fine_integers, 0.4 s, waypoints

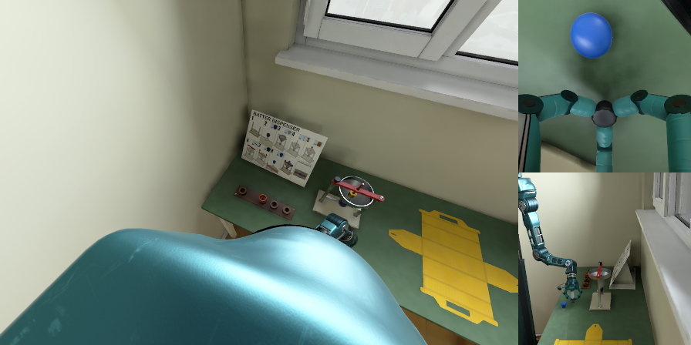R 389 -190 20, 0 0 -100, -23 97 0, 22, tips 0 -19 136, 16 9 136, -16 9 136. Base. Camera 90 34 875, 46 26 -85, 50 -87 0
38891,-18974,1983,3674,-31188,-19,2161,0,-1947,13559,1633,943,13551,-1645,950,13566,0,0,0

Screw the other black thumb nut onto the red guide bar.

42656,-22400,16418,8600,-30255,56,719,0,-1341,13237,662,418,12923,-688,432,12937,-9,0,-2
